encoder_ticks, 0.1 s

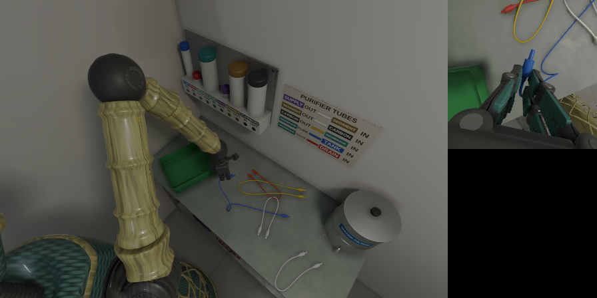R joints 139 -2 -26 129 49 -19 21, 529 -418 205, 0 -7 -100, -100 -4 1, 13. Torso joints 790. Base. Camera 18 -454 1174, 57 3 -82, -5 -100 -7
3632,2024,1753,3516,2609,1833,2292,13,790,0,0,2048

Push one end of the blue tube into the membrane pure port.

3649,1955,1776,3500,2590,1782,2318,0,790,0,0,2048
